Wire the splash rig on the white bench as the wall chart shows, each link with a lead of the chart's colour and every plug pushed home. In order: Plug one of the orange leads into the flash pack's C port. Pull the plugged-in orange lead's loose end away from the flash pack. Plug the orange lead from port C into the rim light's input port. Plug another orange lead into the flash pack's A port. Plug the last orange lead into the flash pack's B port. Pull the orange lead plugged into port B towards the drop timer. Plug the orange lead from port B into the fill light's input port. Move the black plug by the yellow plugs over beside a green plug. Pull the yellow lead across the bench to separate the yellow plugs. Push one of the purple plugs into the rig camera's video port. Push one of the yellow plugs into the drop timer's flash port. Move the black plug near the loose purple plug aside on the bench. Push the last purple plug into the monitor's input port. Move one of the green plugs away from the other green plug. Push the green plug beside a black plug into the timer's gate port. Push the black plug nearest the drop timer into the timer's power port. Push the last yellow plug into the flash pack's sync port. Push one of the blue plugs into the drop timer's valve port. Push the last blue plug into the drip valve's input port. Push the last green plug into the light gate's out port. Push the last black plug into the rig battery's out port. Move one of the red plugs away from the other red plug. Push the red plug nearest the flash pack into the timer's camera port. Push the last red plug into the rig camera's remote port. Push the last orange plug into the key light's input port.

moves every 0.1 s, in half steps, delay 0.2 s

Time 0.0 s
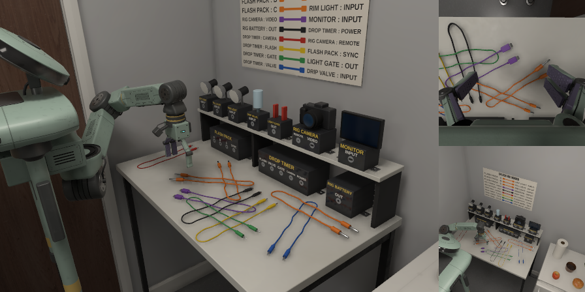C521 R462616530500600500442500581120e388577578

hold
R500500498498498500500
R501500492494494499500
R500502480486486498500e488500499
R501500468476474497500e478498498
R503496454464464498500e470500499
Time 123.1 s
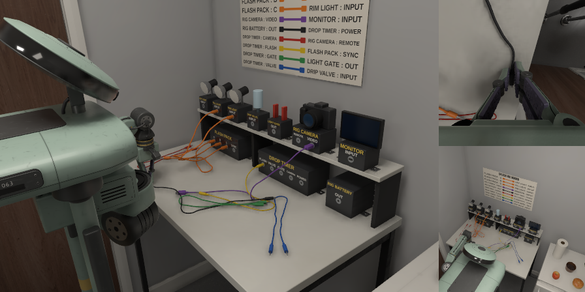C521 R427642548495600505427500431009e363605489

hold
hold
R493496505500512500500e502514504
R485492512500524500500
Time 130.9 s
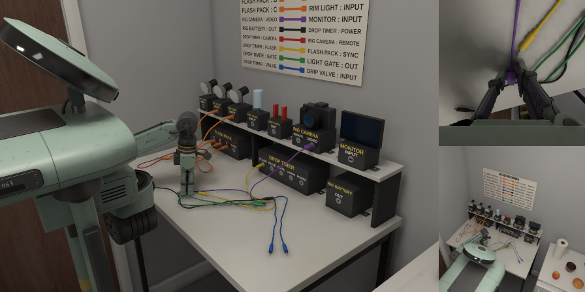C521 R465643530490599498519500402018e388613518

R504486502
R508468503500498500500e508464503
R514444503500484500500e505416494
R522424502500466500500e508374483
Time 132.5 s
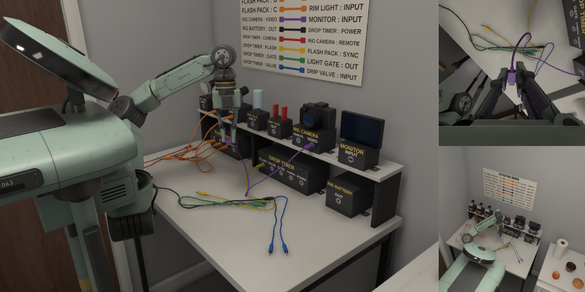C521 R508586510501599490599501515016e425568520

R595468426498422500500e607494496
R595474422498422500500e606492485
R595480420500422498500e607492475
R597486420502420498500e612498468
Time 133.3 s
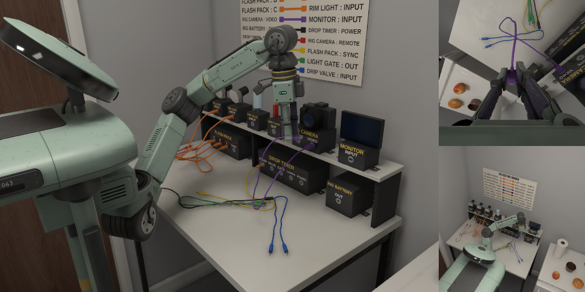C521 R551575477510600497523500597016e471562510

R602560503500422498500e564518465
R589576532500426498500e548524481
R570572540500442498500
R549554533500462498500
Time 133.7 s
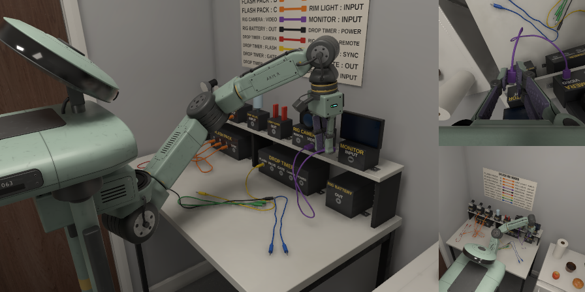C521 R574584472509600503464500593016e491564499

R532536524502480498500
R520524518
R511514511
R504506504
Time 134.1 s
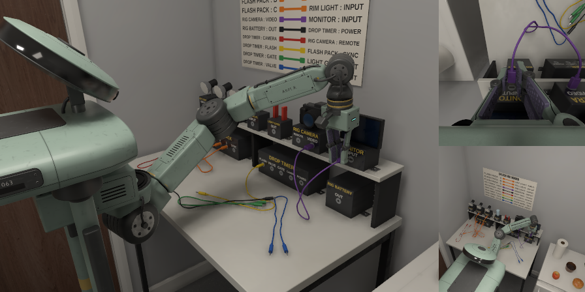C521 R584594478508599506442500581016e498569497

hold
hold
hold
R506502503500496498500
R510502505502494496500
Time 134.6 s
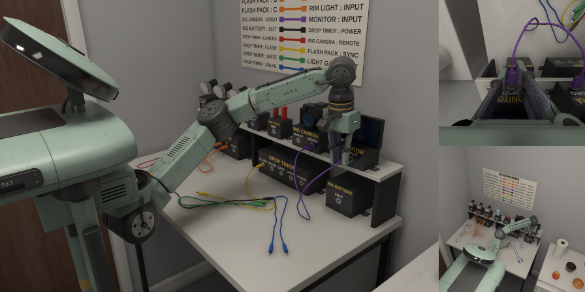C521 R584596479509599506442500581016e499570497

R510502505505496494500
R510502505505498494500
R510502505507500489500
R511500507512500485500e490508517
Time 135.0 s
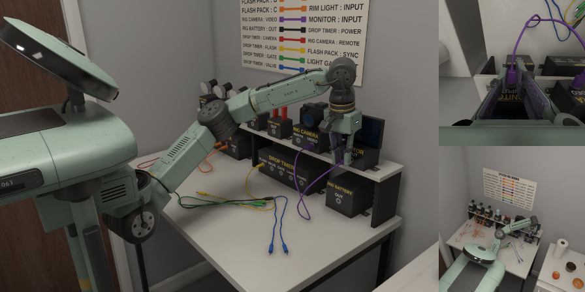C521 R586596480511599508439500580016e499570497

R513498511507500489500
R517498514503500494500
R515498512503500494500
hold
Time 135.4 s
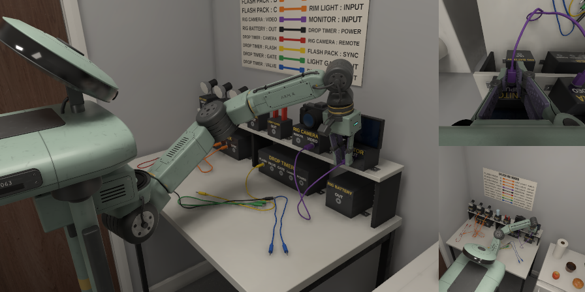C521 R587597481517598513440500580016e498571499

R504498502502500496500
R498498500500500498500
hold
R498498500500500500500
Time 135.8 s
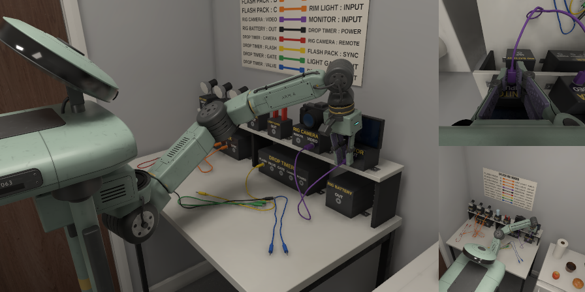C521 R588597481517598513440500580016e498571499

hold
hold
R500498500502500498511
R500498500502500496500
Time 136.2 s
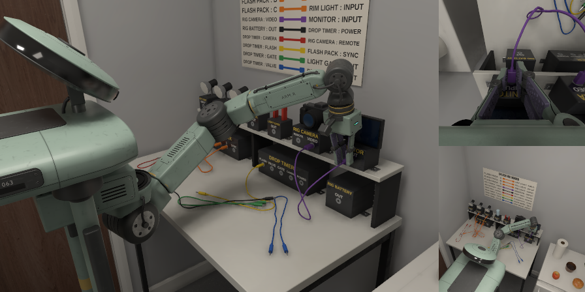C521 R588597481517598513440500580016e498571499

hold
hold
hold
hold
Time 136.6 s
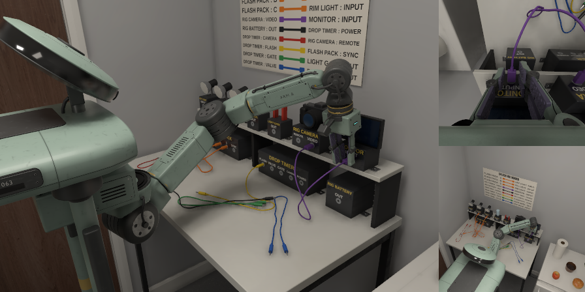C521 R588596481519597514440500580027e497571500

hold
R494488497
R485474492
R463466486500504502500
R439468485498508502500
R415490509498518504500e434494551
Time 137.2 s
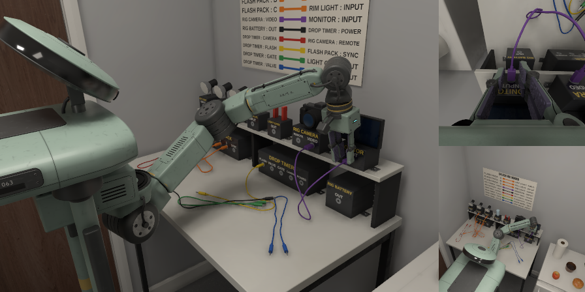C521 R586594480519597514440500580027e496570499

R395514537495528508491e416512571
R389530554495534511500e409530577
R393536559495536511500e412542573
R401548556495534511500e421550564
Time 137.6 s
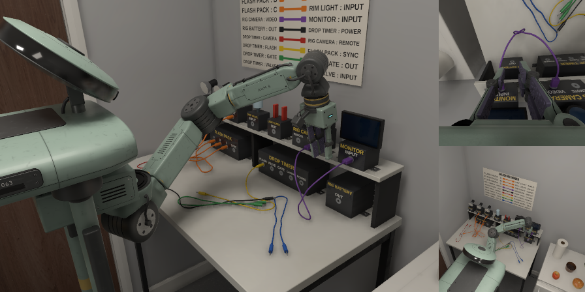C521 R569591482518598510451500587027e483569509

R408566552497534512500e423560558
R425584544497534512500e425546542
R440600536497536514500e434540531
R455614525498536514500e451544525
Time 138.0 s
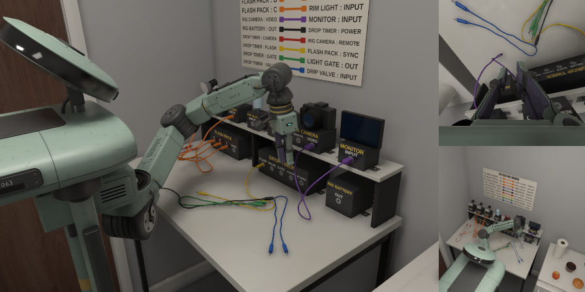C521 R547602494513599503475500597018e464580524

R472616515499534512500e468534517
R487598507499530510500e487528511
R494574503501526508500e503530508
R498550500501518506500e507526507
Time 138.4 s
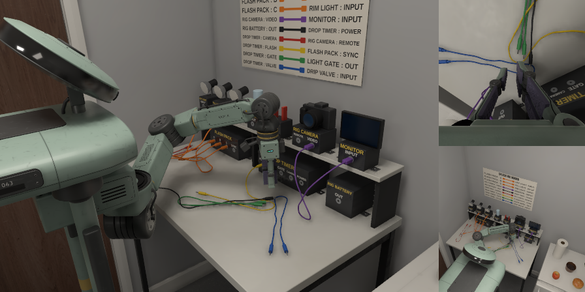C521 R537626500504600500501500600018e453589530

R500530500500508502500e504512502
R500516500e500508502
R500508500500500500500
R500502500
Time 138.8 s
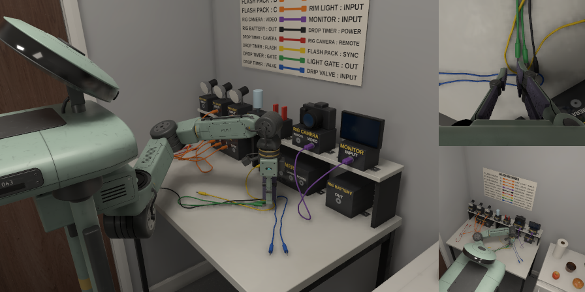C521 R536638500500600500515500599018e453594531

hold
hold
R500506500500494500500
R500512500500490500500
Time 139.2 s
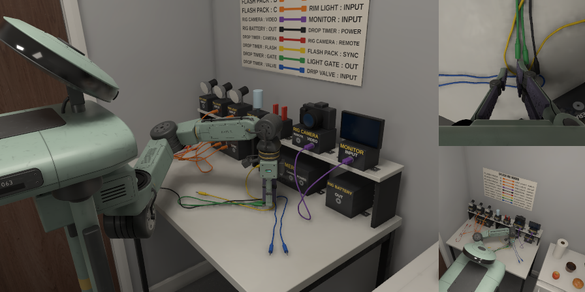C521 R536639500500600500515500599018e453595531

R500514500
R500512500
R500506500500498500500
R500502502
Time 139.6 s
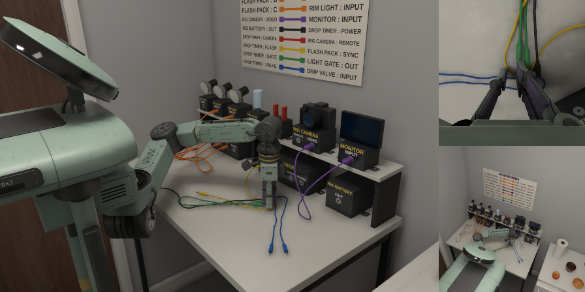C521 R536641500500600499511501599018e453595532

R501500508
R501500512
R501502512
R499506512
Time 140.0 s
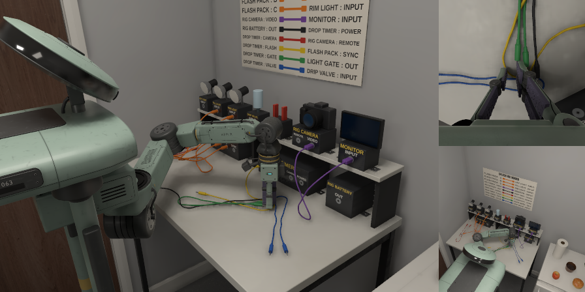C521 R537642501500600499510501599018e453596532

R493506509
R483506506
R475506503
R471506505
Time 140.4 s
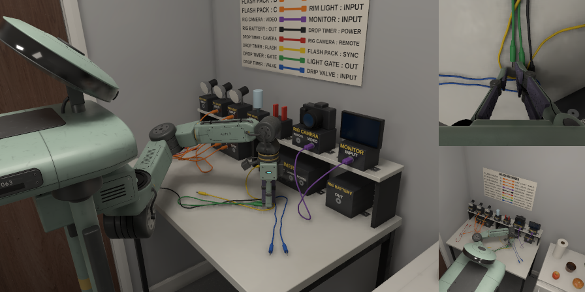C521 R536642503500600500510500599017e452596532

R474508503
R478508502
R484510502e482498500
R490510501e490496499
